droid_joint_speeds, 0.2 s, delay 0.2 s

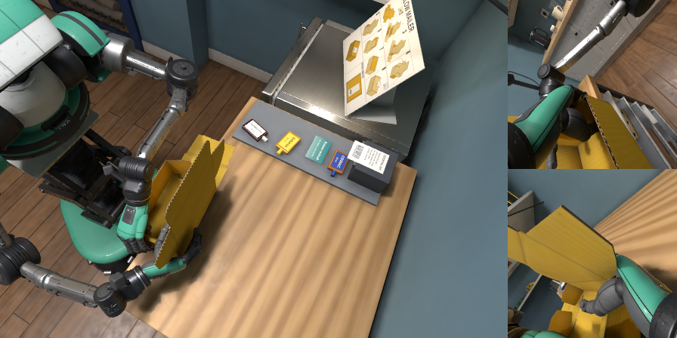R joints 41 27 -14 88 102 -64 31, 582 -83 940, -29 96 -7, 95 27 -15, 55, tips 15 12 125, 21 82 126, 4 82 125, -12 82 121, -27 84 109. L joints 93 17 -81 97 74 -58 -12, 487 -139 884, 27 1 -96, -3 100 0, 18, tips 16 -33 123, 21 -65 125, 4 -65 124, -12 -64 122, -27 -65 109. Torso joints 174. Base. Camera 815 -237 1724, -17 45 -87, 88 46 6

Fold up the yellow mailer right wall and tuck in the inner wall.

[0.00, 0.00, 0.00, 0.00, 0.00, 0.00, 0.00, 0.43, 0.000, 0.000, 0.000, 0.000, 0.000, 0.000, 0.000, 0.000, 0.000, 0.000, 0.000, 0.000, 0.000, 0.000, 0.000, 0.00, 0.00, 0.00, 0.00, 0.00, 0.00, 0.00, 1.00, 0.000, -0.014, -0.005, 0.000, 0.013, -0.005, 0.000, 0.008, 0.000, -0.001, 0.008, -0.001, 0.000, 0.000, 0.000, 0.000, 0.000, 0.000, 0.00]
